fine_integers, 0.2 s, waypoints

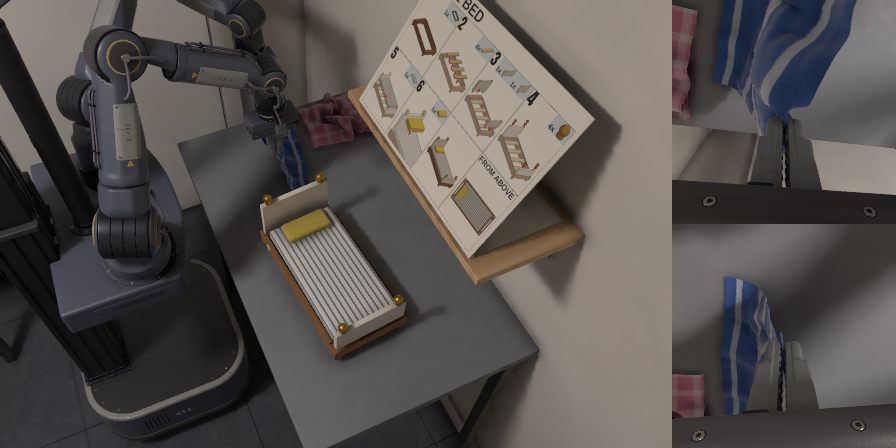R 427 -34 927, 0 0 -100, -100 -1 0, 3. L 445 148 937, 0 -1 -100, -100 -5 0, 2. Base. Camera 138 -1022 2019, 25 54 -81, 91 -40 1
42666,-3365,92663,-22339,22069,-38,288,44494,14787,93690,22691,-21648,83,240,0,0,0

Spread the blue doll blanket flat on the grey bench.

44567,-2695,95757,-22338,22069,-41,434,45728,15751,96409,22621,-21840,35,486,-1,-10,0
